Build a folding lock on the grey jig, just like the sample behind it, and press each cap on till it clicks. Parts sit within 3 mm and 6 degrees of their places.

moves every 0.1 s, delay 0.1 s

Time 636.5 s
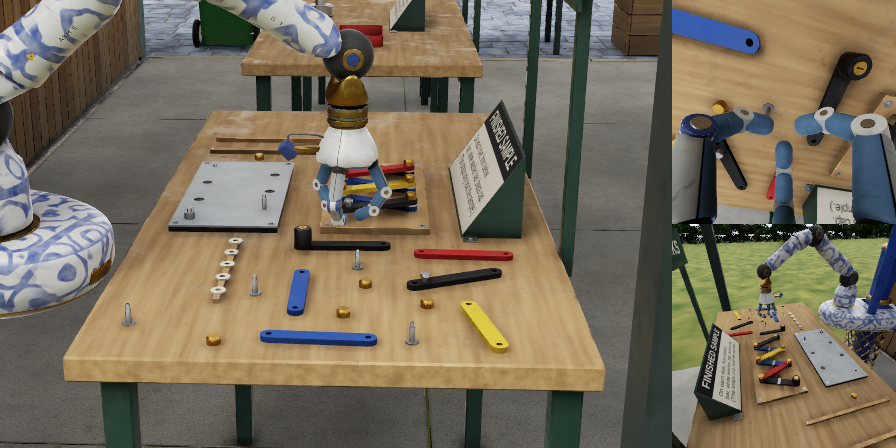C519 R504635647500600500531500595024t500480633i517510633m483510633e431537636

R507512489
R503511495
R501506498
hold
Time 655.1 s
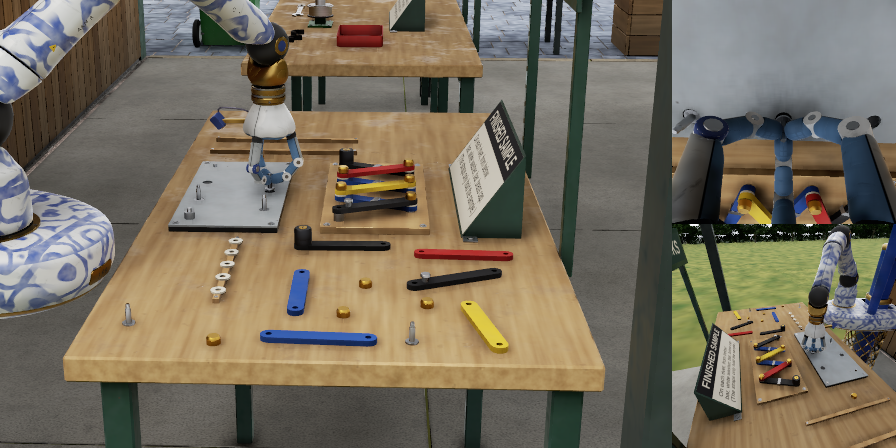C519 R469645730501600501550499587003t500490632i508505631m492504632e422539678

R500505500e499502504
R500503500
hold
R500501499t500506496i493496495m506496496
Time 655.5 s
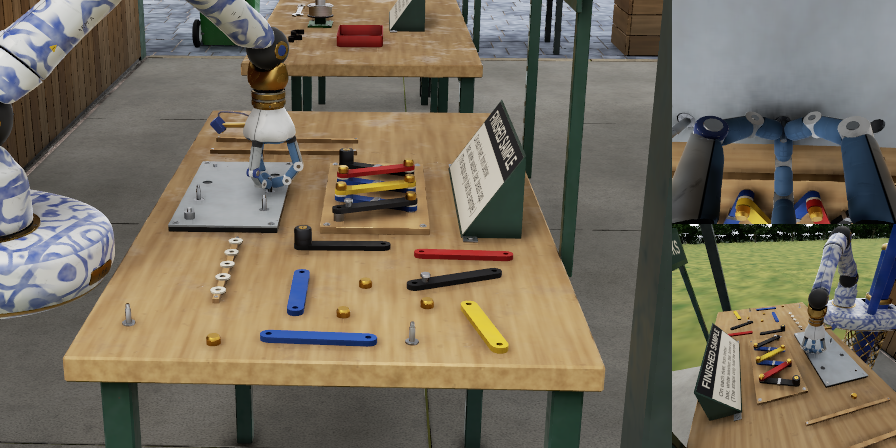C519 R469647730501600501550498587003t500490632i508505631m492504632e422540679

Ri492495494m507495495
Rt500505497i493496495m506496496
Rt500502499i498498499m502499499
Rt500499500i501500500m499500500
Rt500498500i501501500m499501500
Rt500498500i502501500m498501500
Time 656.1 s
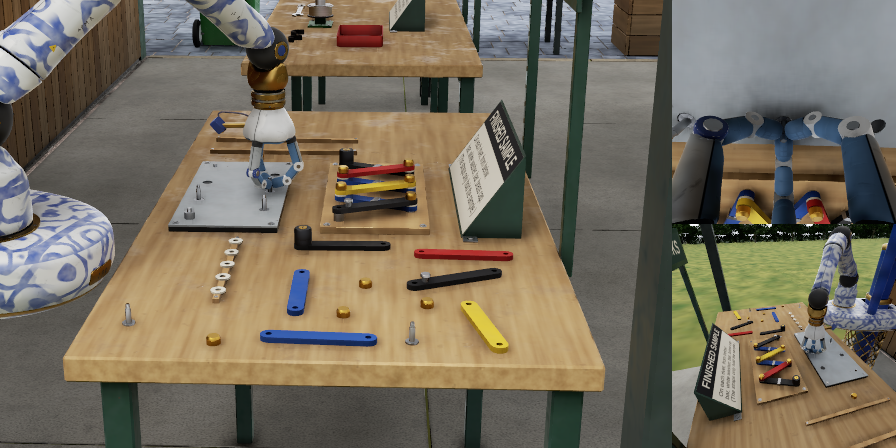C519 R469647729501600501550498587004t500489632i509505632m492504632e422540679

Rt500497500i502501500m498501500
Rt500494500i505503500m493504500
Rt500494500i506503500m493504500
Rt500496501i505503501
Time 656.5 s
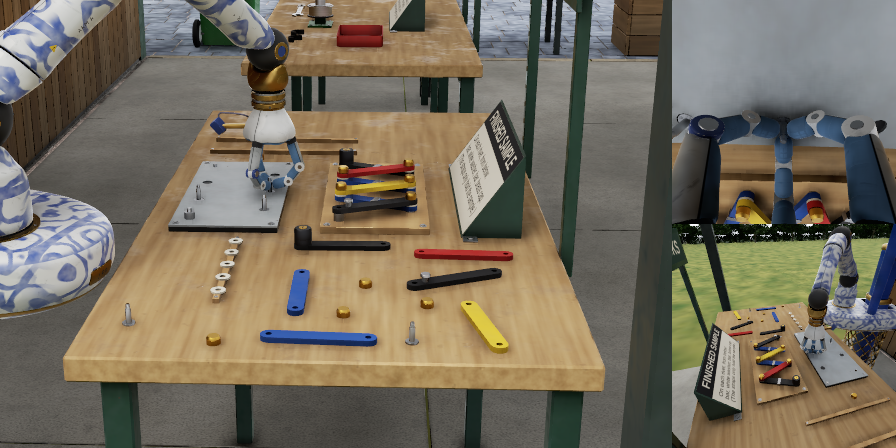C519 R469647729501600501550499587011t500485632i511506632m489506632e422540679

Rt500498501
hold
hold
R500490500t500499500i501501500m499501500
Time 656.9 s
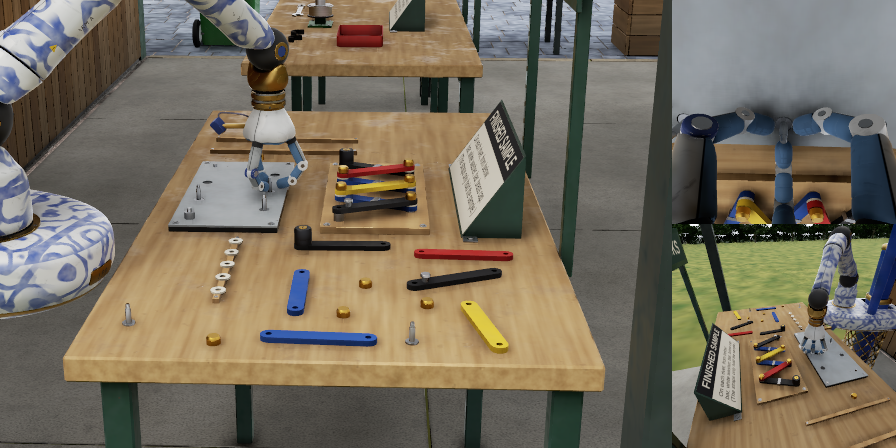C519 R469647729501600501550499587022t500481633i516509632m484509632e422540679

R499481498
R495478487
R492480475
R488484462
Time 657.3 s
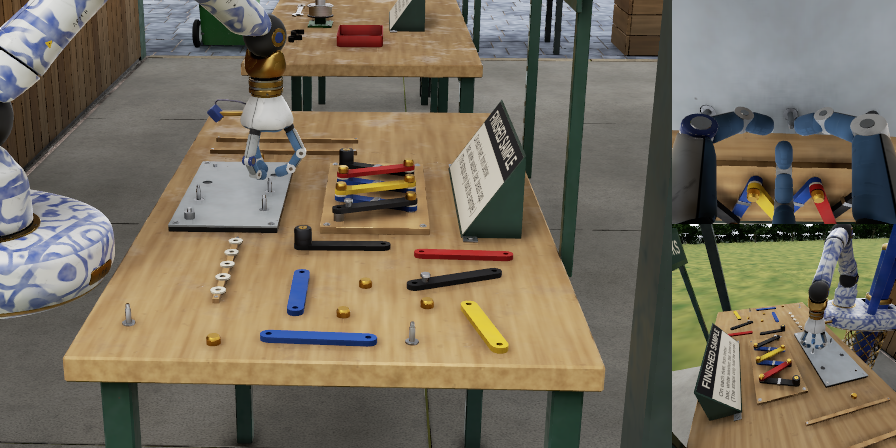C519 R467639724501600501550498587024t500480633i517510632m483510632e418533674

R484489454
R482492449
R482494448
R483495448
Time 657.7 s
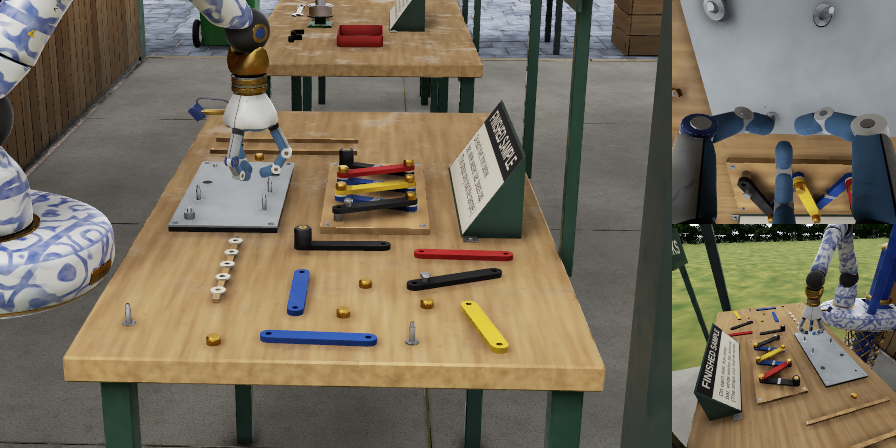C519 R462635705501600502550498587024t500480633i517510632m483510632e412525665

R483496448
R482497447499500501500
R482498447
R483498448
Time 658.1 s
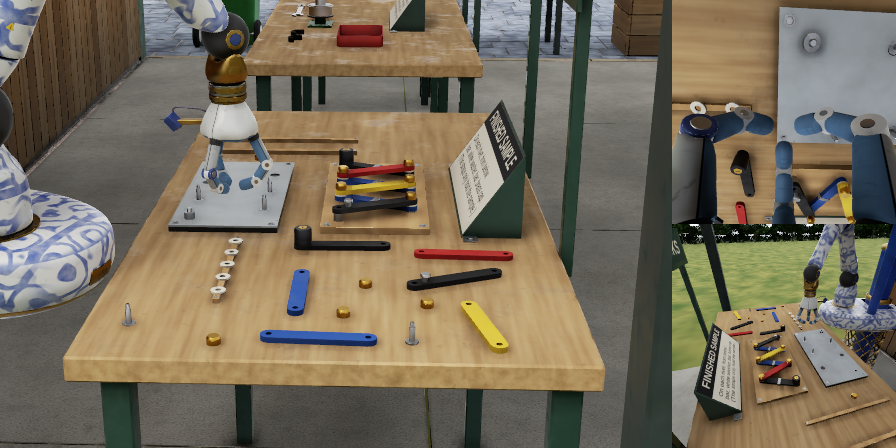C519 R454634680501600501549498587024t500480633i517510632m483510632e401516651

R483498448
R482499448
R483500449
R483500448
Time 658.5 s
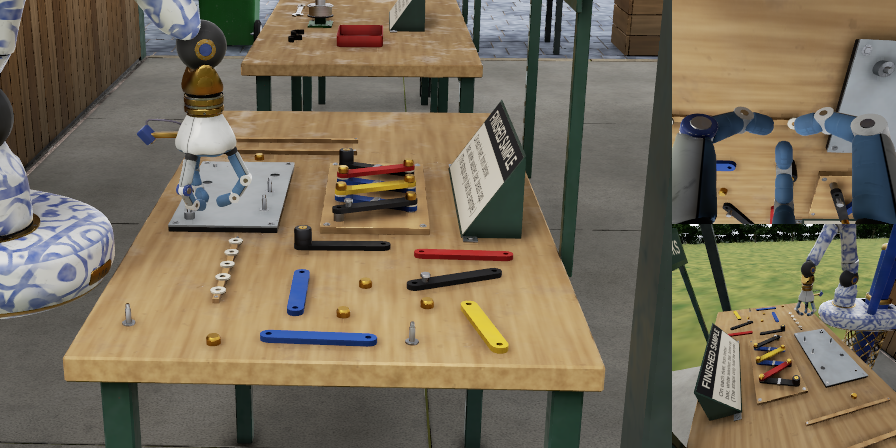C519 R448633657501600501549498587024t500480633i517510632m483510632e392512644

R483500448
R482501448
R482502448
R483502448
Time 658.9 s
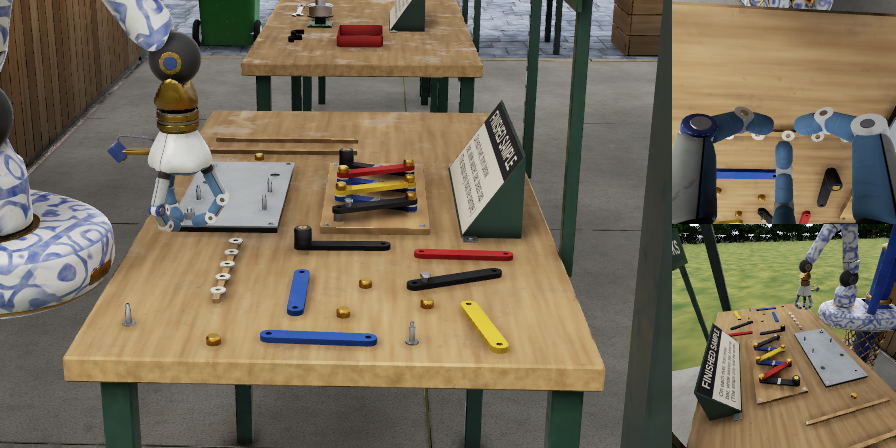C519 R442634637501600501549498587024t500480633i517510632m483510632e387511640

R484502448
R483504448
R484505450
R485506454
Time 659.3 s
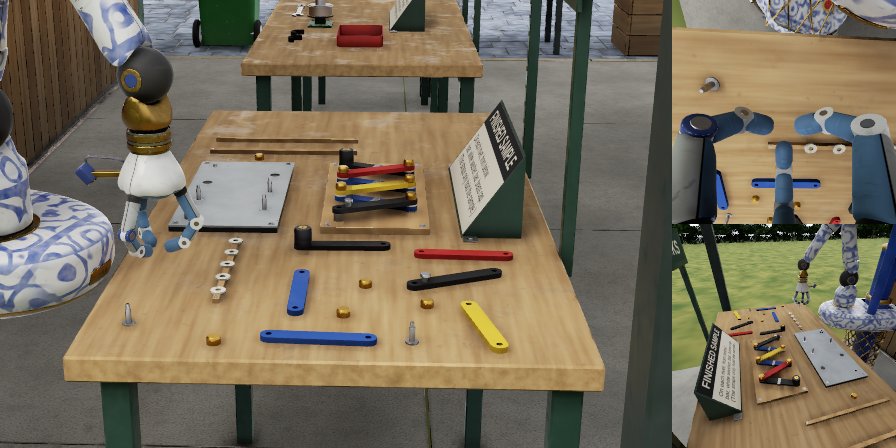C519 R434636612501600501549499587024t500480633i517510632m483510632e386511633

R487506459
R490507466
R492507473
R494508481
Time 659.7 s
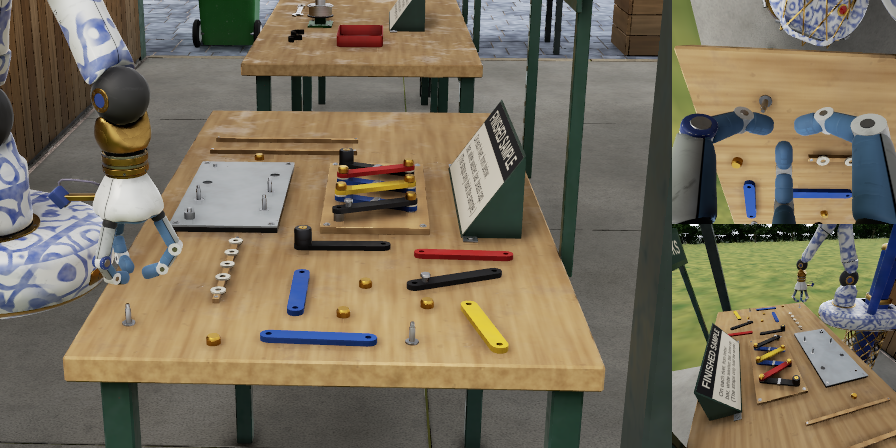C519 R430639596501600501549499587024t500480633i517510632m483510632e389513627

R496508489
R499505495
hold
hold
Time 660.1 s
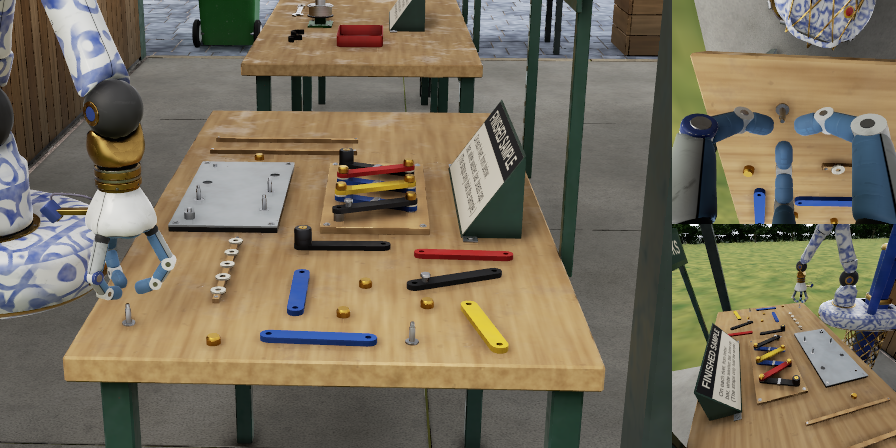C519 R429641593501600500549500587024t500480633i517510632m483510632e391514625

hold
R500506500499500500500
R501512499
R501515499e514506495
R501514499
